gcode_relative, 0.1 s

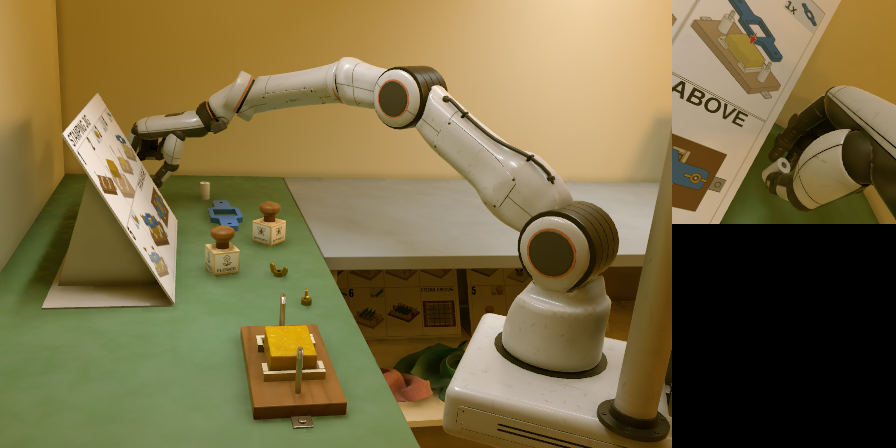R 932 -147 69, 32 11 -94, 89 32 34, 11, tips 22 50 177, 34 82 177, 9 82 178, -14 58 80, -31 59 73. Base. Camera 39 1063 467, 33 -89 -30, -93 -37 7

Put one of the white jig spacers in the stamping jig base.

G91 G1 X-9.6 Y-7.0 Z18.4 A-0.2 B0.4 C0.5 S0.3
M100 (thumb) 0.0 1.0 -0.5
